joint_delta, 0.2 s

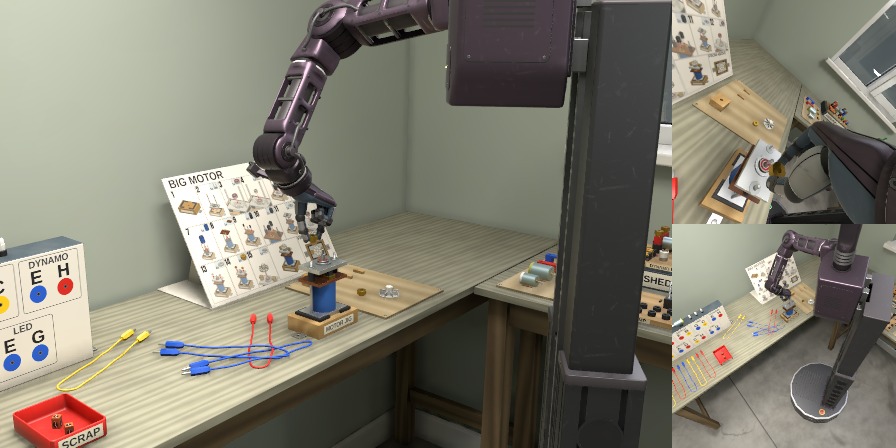R joints 83 31 -139 90 -90 74 10, 379 -254 196, 0 0 -100, -62 -79 0, 8, tips 14 25 104, 13 52 105, 6 38 53, -8 36 47, -18 35 43. Torso joints 925. Base. Camera 84 1118 599, 17 -95 -26, -98 -18 0

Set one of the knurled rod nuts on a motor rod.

R504466449560357477446492t501512497i502488496r500500500l500500500 B500500500
